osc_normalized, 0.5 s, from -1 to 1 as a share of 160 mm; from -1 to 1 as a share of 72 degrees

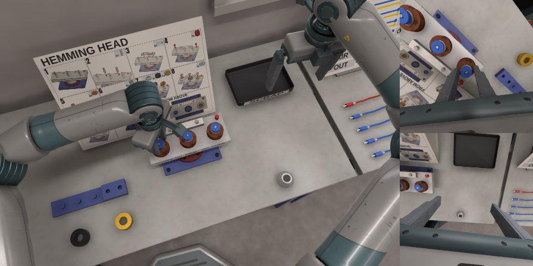R 579 -437 307, 0 0 -100, 0 -100 0, 128. L 551 -53 147, 0 0 -100, -83 56 1, 38. Base. Camera 233 -95 959, 37 -9 -93, -24 -97 0

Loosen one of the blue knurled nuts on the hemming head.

[0.000, 0.000, 0.000, 0.000, 0.000, 0.000, -1.00, 0.000, -0.001, 0.003, -0.005, 0.004, -0.772, 0.40, 0.000, 0.000, 0.000]
